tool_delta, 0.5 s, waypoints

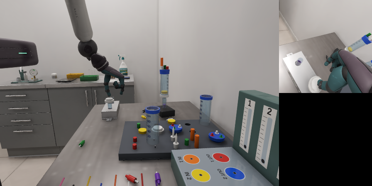R -120 177 758, -1 100 2, 87 0 49, 28, tips 15 17 124, 15 77 125, 6 43 74, -10 40 66, -22 39 60. Base. Camera 290, -1 23 97, 100 3 0

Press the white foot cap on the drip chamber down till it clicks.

R499502506500500500501t500499500i500500500m500500500r500500500l500500500 B500500500
